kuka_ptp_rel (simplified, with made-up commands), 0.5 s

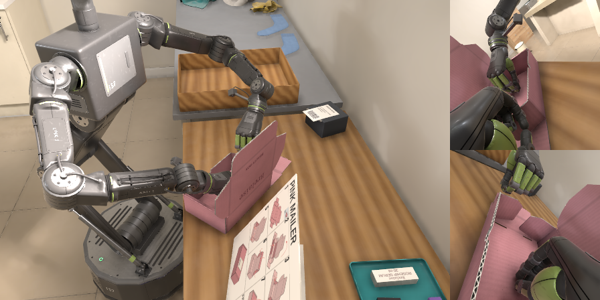R joints 59 47 -81 92 86 -30 -23, 518 -114 800, 11 18 -98, 52 83 21, 0, tips 15 41 125, 21 54 125, 4 51 125, -13 51 122, -28 53 109. L joints 63 37 -76 80 113 -56 -65, 493 73 836, -1 -21 -98, 0 98 -21, 0, tips 18 -36 106, 20 -51 107, 6 -44 74, -10 -40 66, -22 -39 60. Torso joints 398. Base. Camera 855 -857 1639, -33 71 -62, 92 39 -3

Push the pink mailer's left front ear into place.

R: PTP_REL {A1 -1.58, A2 -1.28, A3 0.05, A4 -2.51, A5 1.35, A6 0.89, A7 -2.59}
R: SET_thumb({thumb_x 5.0, thumb_y 39.3, thumb_z -24.1})
R: SET_index({index_x -1.6, index_y -20.1, index_z -10.6})
R: SET_middle({middle_x 0.9, middle_y -12.1, middle_z -6.1})
L: PTP_REL {A1 1.14, A2 -8.11, A3 -1.76, A4 -7.77, A5 -0.46, A6 1.30, A7 -0.20}
L: GRIP(0.2)
L: SET_thumb({thumb_x -0.1, thumb_y -2.7, thumb_z -1.0})
L: SET_index({index_x -0.2, index_y 2.1, index_z -0.6})
L: SET_ring({ring_x 0.0, ring_y 0.1, ring_z -1.3})
L: SET_little({little_x 0.2, little_y 0.0, little_z -1.2})
